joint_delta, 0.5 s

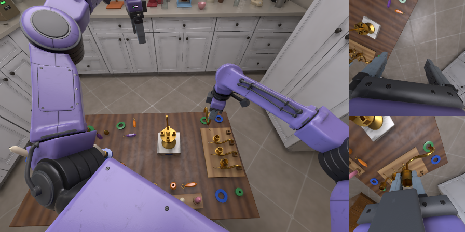R joints 95 7 87 76 -52 -105 3, 513 54 263, 2 1 -100, 99 15 3, 27. L joints 134 37 39 43 -7 -128 0, 580 460 487, 0 0 -100, 64 77 0, 94. Torso joints 760. Base. Head 29 54. Camera 115 35 746, 51 28 -81, 48 -88 0

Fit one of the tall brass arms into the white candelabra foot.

R478492565529518420196473 L501503500506496505499500 T502 B500500500 E499500
